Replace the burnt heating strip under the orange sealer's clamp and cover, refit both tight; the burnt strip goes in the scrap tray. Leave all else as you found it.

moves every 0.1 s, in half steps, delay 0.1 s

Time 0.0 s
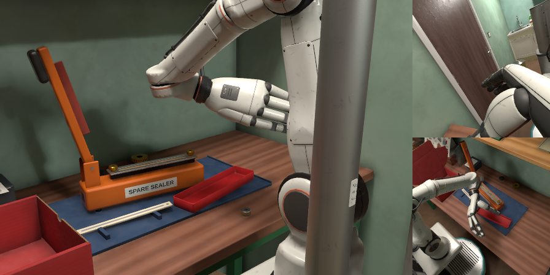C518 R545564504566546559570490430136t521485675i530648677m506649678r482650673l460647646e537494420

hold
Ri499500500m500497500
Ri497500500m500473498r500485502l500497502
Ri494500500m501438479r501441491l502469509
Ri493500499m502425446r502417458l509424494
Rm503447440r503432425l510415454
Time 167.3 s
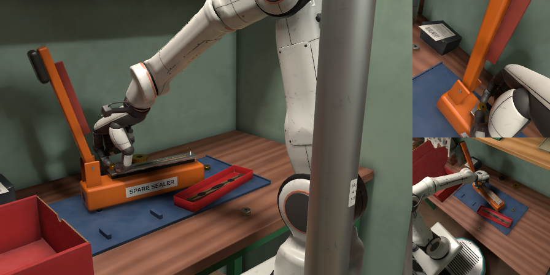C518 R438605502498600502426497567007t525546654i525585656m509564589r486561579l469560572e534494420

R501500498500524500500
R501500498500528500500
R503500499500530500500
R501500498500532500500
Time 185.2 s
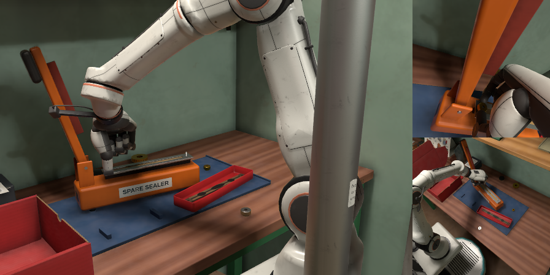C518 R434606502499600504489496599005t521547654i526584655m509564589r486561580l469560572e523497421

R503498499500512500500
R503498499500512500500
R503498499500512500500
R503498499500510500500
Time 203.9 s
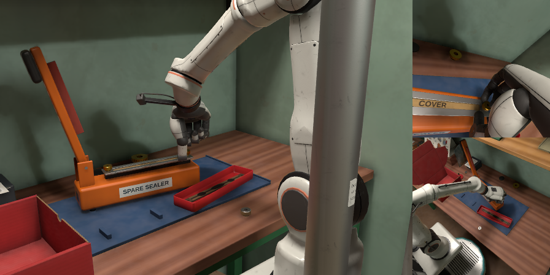C518 R483605526500600504498496600012t525543655i525592657m509562606r486557594l469555584e541493417

R529500493i499498500
R526500486i500497499
R522500481i500495499
R514500512
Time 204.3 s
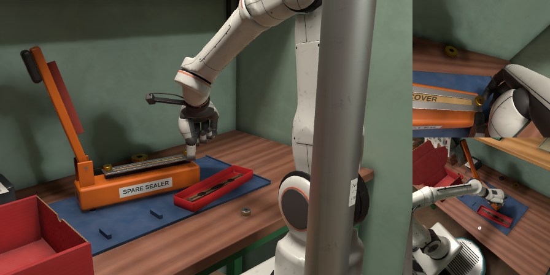C518 R489605525500600503499497600014t524542655i524593657m509562606r486557594l469555584e544493414

R509498556i501494498
R500498555i500498499
R491500511i500501500
R482498483
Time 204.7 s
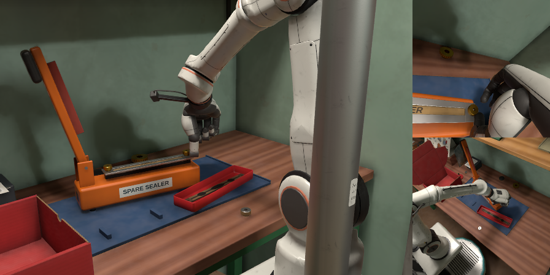C518 R490605533500600502499498600013t523541655i525589656m509561605r486557594l469555584e541493419

R475498483t503502500
R468498493
R468498505
R474498514t503504499
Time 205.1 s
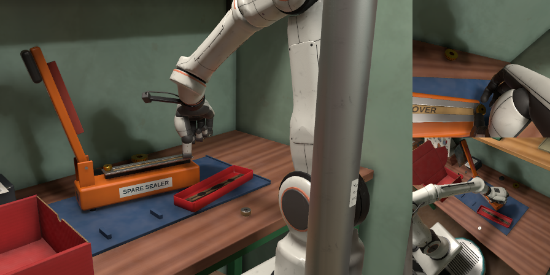C518 R484605530500600503499497600014t524540655i525590656m509561605r486557594l469555584e539494420

R480498520
R500500500t501505499
R524500468
R529498459t499502499
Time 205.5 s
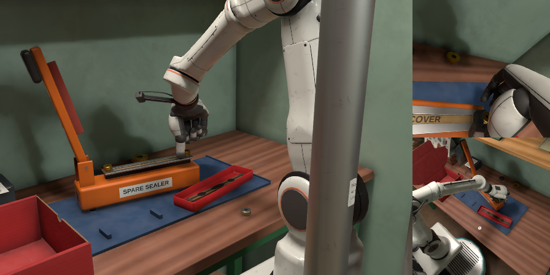C518 R483605530500600503499497600009t527545654i525590656m509562606r486557594l469555584e539494420

R522498474t498500500
R512500489t498498500
R512500493
hold
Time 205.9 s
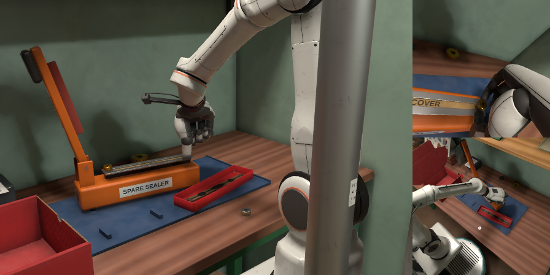C518 R486605527500600504499496600012t525544654i524593657m509562606r486557594l469555584e542493416

Ri500496499
hold
Ri500495499
hold
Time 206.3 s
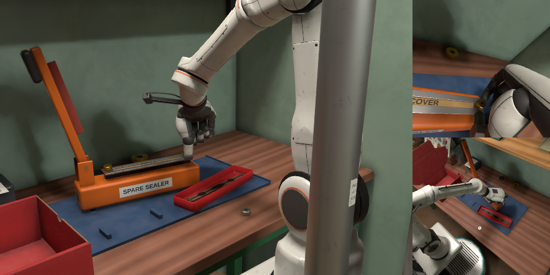C518 R486605527500600503499497600013t524543654i524593657m509561606r486557594l469555584e542493416

R509502494i501495498
R517502489i501494498
R518500483
R514500478i501494498
